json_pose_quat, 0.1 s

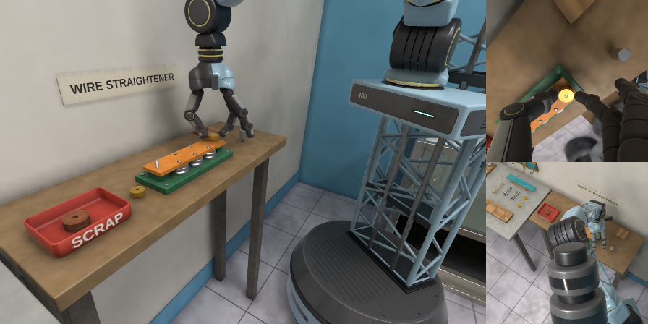R 634 -79 73, -3 0 -100, -100 8 3, 30, tips 0 -29 176, 30 95 176, 0 24 177, -30 94 176. Camera 785 585 307, -31 -85 -43, -95 32 4
{"arm": {"position": [0.634, -0.079, 0.073], "rotation": [0.013, 0.678, -0.734, -0.012], "gripper": 0.030, "thumb": [0.000, -0.029, 0.176], "index": [0.030, 0.095, 0.176], "middle": [0.000, 0.024, 0.177], "ring": [-0.030, 0.094, 0.176]}}

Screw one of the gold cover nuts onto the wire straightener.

{"arm": {"position": [0.634, -0.079, 0.075], "rotation": [0.016, 0.829, -0.559, -0.009], "gripper": 0.034, "thumb": [0.000, -0.031, 0.176], "index": [0.030, 0.100, 0.173], "middle": [0.000, 0.026, 0.177], "ring": [-0.030, 0.100, 0.173]}}
